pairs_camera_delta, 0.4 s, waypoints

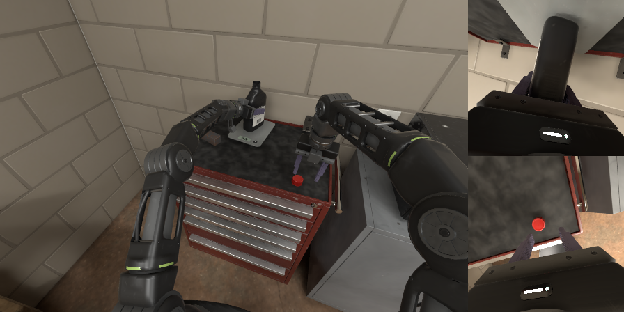R 247 59 688, 1 68 73, 90 31 -30, 61. L 105 -222 945, 63 -21 75, -74 -44 50, 57. Camera 583, 0 -75 -67

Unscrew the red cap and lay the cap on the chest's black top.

R: position x=+16 y=+6 z=-60 rotation rx=+2.6 ry=+1.4 rz=+1.2 | L: position x=+1 y=+5 z=+3 rotation rx=+0.5 ry=+0.2 rz=+0.1 grip=-21
